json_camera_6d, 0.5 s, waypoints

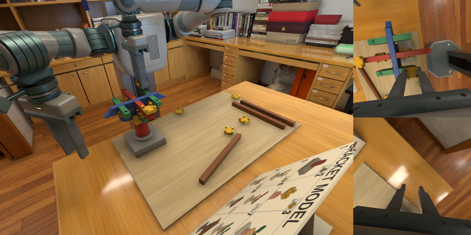R -274 92 467, 7 82 56, -94 -14 32, 42. L -131 -129 643, 7 83 56, -55 -44 71, 34. Base. Camera 1223, -7 -83 -56
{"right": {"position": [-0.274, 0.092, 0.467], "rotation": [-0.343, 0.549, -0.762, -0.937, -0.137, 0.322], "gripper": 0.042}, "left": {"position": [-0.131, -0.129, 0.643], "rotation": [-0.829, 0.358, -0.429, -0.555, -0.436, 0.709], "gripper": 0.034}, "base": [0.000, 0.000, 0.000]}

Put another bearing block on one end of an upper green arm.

{"right": {"position": [-0.273, 0.091, 0.467], "rotation": [-0.341, 0.546, -0.765, -0.937, -0.136, 0.321], "gripper": 0.042}, "left": {"position": [-0.131, -0.130, 0.643], "rotation": [-0.820, 0.368, -0.438, -0.568, -0.428, 0.703], "gripper": 0.028}, "base": [0.000, 0.000, 0.000]}
